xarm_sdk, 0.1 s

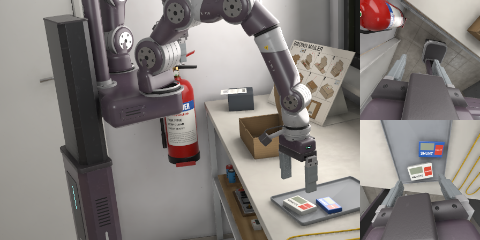R 278 -531 83, 0 0 -100, -1 -100 0, 94. L 354 315 286, 1 0 -100, 0 -100 0, 70. Base. Camera -494 -1555 676, 39 87 -30, 90 -43 -10
right.set_servo_cartesian([277.8, -530.6, 83.4, -179.9, -0.2, -0.7])
right.set_gripper_position(850)
left.set_servo_cartesian([353.8, 315.5, 286.4, -180.0, -0.4, -0.2])
left.set_gripper_position(632)
base.move(0.0, 0.0, 0.0)

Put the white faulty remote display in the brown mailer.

right.set_servo_cartesian([277.5, -531.1, 66.4, -179.8, -0.1, -0.2])
left.set_servo_cartesian([353.7, 315.6, 286.5, -180.0, -0.4, -0.2])
base.move(0.0, 0.1, 0.0)
